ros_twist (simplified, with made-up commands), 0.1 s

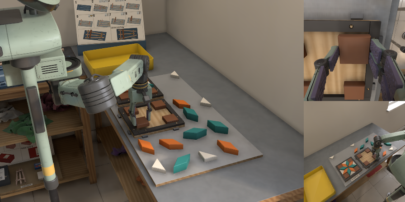R 503 -57 70, 0 0 -100, -100 -1 0, 53. Base. Camera 88 -1290 886, 31 81 -49, 93 -36 -1

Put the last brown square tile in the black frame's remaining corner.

twist: {linear: {x: -0.001, y: 0.000, z: -0.020}, angular: {x: 0.00, y: 0.00, z: 0.00}}
gripper: {position: 0.045}
cmd_vel: {linear: {x: 0.000, y: 0.000}, angular: {z: 0.00}}
